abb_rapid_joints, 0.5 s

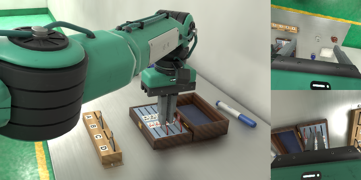R joints 81 -2 -84 42 79 -87 -46, 752 23 61, 0 0 -100, -100 1 0, 8. L joints 91 53 -65 103 -83 115 -128, 551 309 324, 0 0 -100, 0 100 0, 110. Torso joints 649. Camera 458 -534 433, 33 84 -44, 93 -35 2
T_ROB_R: MoveAbsJ [80.6,-1.7,-84.2,41.8,79.0,-86.6,-46.1], vmax, fine, tool0;
T_ROB_R: g_MoveTo 8.1;
T_ROB_L: MoveAbsJ [91.4,52.9,-64.6,103.2,-82.7,115.4,-127.9], vmax, fine, tool0;
T_ROB_L: g_MoveTo 110.0;
Set_torso [649.1];

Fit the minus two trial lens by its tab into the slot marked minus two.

T_ROB_R: MoveAbsJ [82.0,-1.2,-83.3,43.3,79.3,-88.5,-45.4], vmax, fine, tool0;
T_ROB_R: g_MoveTo 9.0;
T_ROB_L: MoveAbsJ [91.4,52.9,-64.6,103.3,-82.7,115.4,-127.9], vmax, fine, tool0;
